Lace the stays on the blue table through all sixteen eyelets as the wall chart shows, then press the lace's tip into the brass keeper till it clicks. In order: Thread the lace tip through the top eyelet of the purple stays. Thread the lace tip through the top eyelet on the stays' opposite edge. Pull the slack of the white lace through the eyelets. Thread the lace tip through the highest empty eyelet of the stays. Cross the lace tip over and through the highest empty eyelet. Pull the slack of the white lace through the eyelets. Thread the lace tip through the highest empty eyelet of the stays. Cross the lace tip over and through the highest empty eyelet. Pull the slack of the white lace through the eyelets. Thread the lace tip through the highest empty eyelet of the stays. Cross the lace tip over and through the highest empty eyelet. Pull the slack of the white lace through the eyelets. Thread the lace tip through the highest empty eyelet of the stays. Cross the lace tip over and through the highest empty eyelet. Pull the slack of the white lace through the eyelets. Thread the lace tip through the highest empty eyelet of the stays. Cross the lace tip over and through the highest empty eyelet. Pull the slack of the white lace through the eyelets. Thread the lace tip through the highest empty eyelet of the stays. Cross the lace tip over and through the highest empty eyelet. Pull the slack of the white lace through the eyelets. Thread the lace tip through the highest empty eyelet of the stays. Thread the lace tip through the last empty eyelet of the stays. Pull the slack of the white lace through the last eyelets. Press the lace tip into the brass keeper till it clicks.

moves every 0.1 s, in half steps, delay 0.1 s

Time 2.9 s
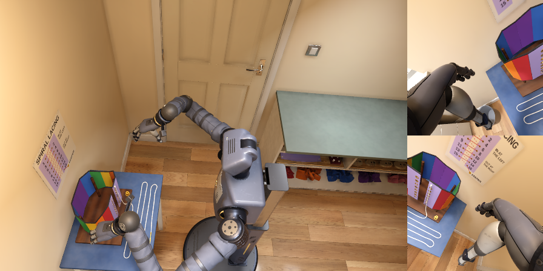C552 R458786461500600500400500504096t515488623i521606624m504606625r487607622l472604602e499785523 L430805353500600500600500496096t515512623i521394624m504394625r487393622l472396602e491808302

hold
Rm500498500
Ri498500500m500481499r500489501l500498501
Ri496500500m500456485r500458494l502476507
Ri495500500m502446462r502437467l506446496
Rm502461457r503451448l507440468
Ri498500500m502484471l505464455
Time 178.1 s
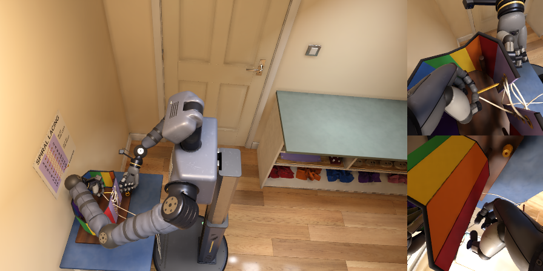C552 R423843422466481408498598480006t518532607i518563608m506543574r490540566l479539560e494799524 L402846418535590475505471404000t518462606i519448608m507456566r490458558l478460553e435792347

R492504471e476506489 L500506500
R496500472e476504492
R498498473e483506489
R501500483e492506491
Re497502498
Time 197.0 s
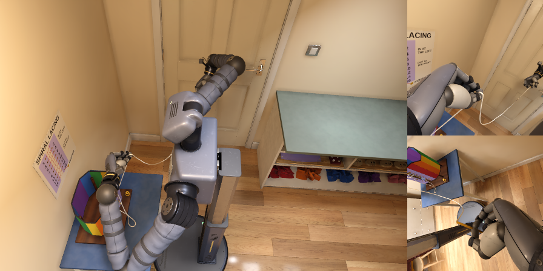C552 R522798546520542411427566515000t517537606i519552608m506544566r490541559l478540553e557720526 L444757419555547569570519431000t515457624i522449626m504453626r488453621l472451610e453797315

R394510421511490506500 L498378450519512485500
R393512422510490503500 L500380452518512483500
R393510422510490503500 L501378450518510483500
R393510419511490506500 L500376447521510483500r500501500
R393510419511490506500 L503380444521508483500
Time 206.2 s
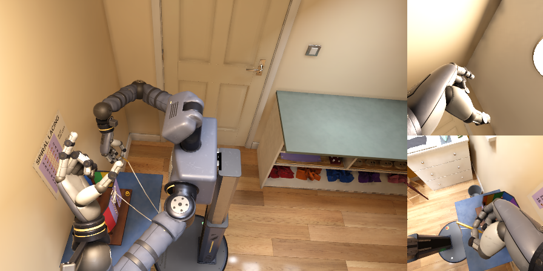C552 R435769426560579489444532423000t517537607i519552609m506544568r490541560l478541555e443759518 L459621328549437560586526457054t515499624i515404625m506456575r490460566l478461559e453737286

R495368516470510512500 L479616514482512481500t501488486i500513486
R495370516472510514500 L478616516482512481500t501490486i501512484
R494370518472510514500t500503498i501496497 L474616518482510481500t501489490i502510490
R494370518470512512500t500504498i501495497m500500499r500500499l501500499 L474616518482510481500t501489495i502511496
R495372516470510512500m500500498e507458508 L475614516482512481500t501491498i501510499
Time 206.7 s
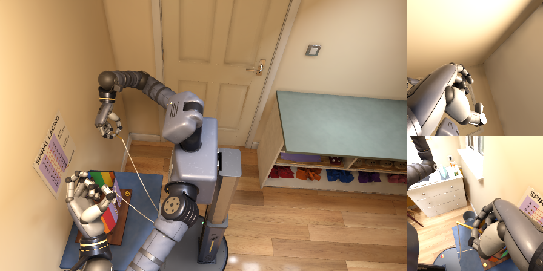C552 R433735429547580463434503425000t517537607i519552609m506544568r490541560l478541555e446749524 L453653333543438565585502447026t517481607i517425608m506456575r490460566l478461559e458762286

R496372515472510514500r500501498l500500498 L478614518485510481500t501491500i501511500
R498372516472510514500m500500498 L478614521486508479500i500505500
R501374518472510516500r500501498 L479616524490508477500t500496500i500505500
R504374521472510519500 L478614526493508477500t499501500i500501500
R510374526474512523500 L478614528494506475500t500503499i501505499m500500498r500499498l501500499
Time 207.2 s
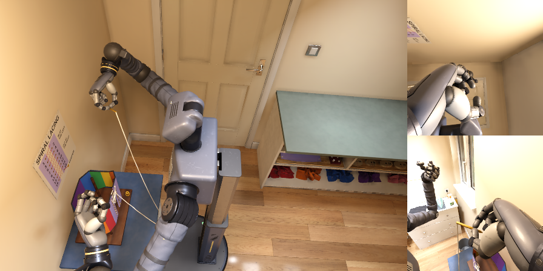C552 R432700433531573439429475434000t517537607i519552609m507544565r490542558l478541552e446738525 L446684338536437569578480440009t517470607i518437608m506457574r490460566l478461559e464786294

R517376531478512526500m500500501r500500501 L478614528494506475500t500499500i500501500m500499500r500499500l501500500
R521376534478514528500t500503498i501496497r500499501l501500501e516448505 L480614530494506475500t500499499i500502499m500500501
R523376533480514530500e517442501 L481614528494506475500t500496499i500503499m500500499r500500499l500500499
R523376533480514530500t500504498i501495497e515444497 L481614528495506474500t500500499i500501500m500500501r500501500l500500501
R524378531478512531500e513446493 L479614527495504474500t500498499i500502499m500500499r500500499l500500499
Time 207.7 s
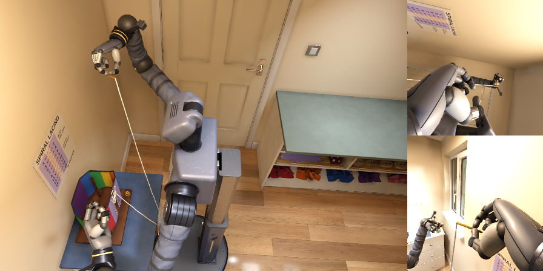C552 R436667441506564423433446450000t517537606i519552608m507544566r490542559l479541553e449724525 L440714346524432570567460438006t517469606i518440607m506457573r490460565l479461559e479807307

R521378532478512531500m500500499r500501499l500500499e515446491 L481614528494502472500t500499501i499498501m500500501r500500501l500500501
R520380533480514530500 L485614529492502471500
R521378532478514528500 L489614527490500470500
R522378530477514530500 L492614527489496469500i500499500e580516534
R521380529478514531500 L495614526487494467500e578510533
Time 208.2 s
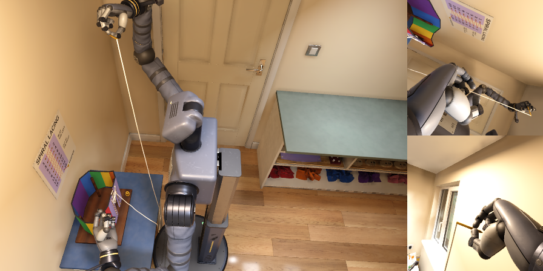C552 R440633449481546414446421470000t517537607i519552609m507544565r490542558l478541552e453709521 L435745353507432573553440440006t517468607i518438608m506457574r490460566l479461560e500817319

R519382525480516532500 L495614526487496467500e574502529
R515384519481520534500 L495614526487496467500e569496526
R510386513482524537500 L492614527489494466500e561496522
R508388506483526538500 L492614527489494466500e554494519
R507390501483528538500 L494614528487494467500e545494517
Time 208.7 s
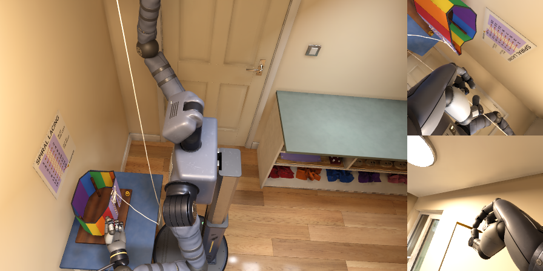C552 R444601455455522413471405491000t517537607i519552609m507544565r490542558l478541552e458693514 L433776361484441579534421449006t517468607i518438608m506457574r490460566l479461560e519818328

R505390496482530539500 L495614526487496467500e536492515
R504390495482532539500 L494602524489496469500
R502392497484532541500 L496560515
R502392497484530541500 L498520506496498492500
R501392496484530541500
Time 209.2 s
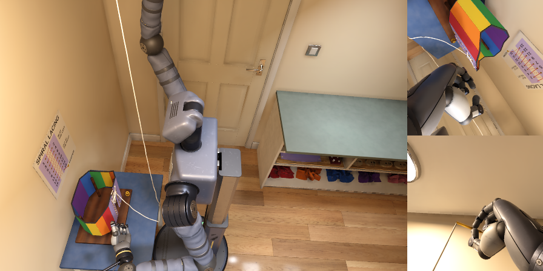C552 R445571455431490428506400508000t517537607i519552609m507544565r490542558l478541552e465679502 L431800366469453583517412456006t517468607i518438608m506457574r490460566l479461560e528817332

R501400496485528536500
R500440497490518523500
R498478499 L501500498
hold
R494502508497502500500t500503499i501497497m500500501r500500501l500500501
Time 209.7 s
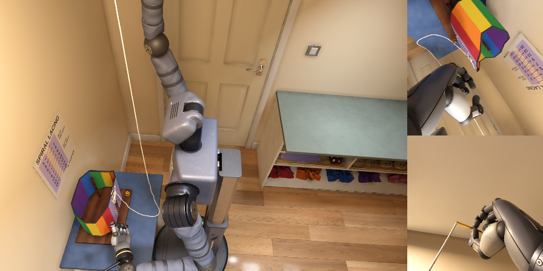C552 R446553454425470441528405513000t517537607i519552609m507544565r490542558l478541552e471670489 L431800366468454583516411457006t517468607i518438608m506457574r490460566l479461560e528817331

Rm500500502r500499502
R498500499l501500502
Rm500500502
hold
R504498498 L502498501
